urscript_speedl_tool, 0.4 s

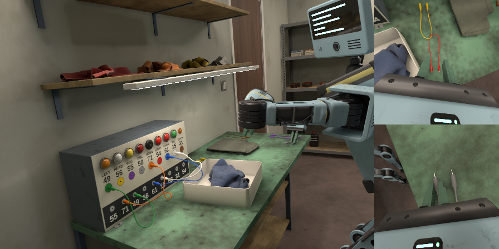R 646 542 1700, -40 83 -39, -69 1 73, 10. L 274 349 1318, -26 82 51, 89 0 45, 30. Base. Camera 560, -2 20 98, 99 10 0

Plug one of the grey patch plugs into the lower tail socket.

speedl(in_tool([0.116, 0.008, -0.095, -0.10, 0.11, 0.13]), a=5) # right
rq_move(255) # right
speedl(in_tool([-0.022, 0.012, 0.030, 0.20, -0.33, -0.33]), a=5) # left
rq_move(185) # left
set_base([0.000, 0.000, 0.000])
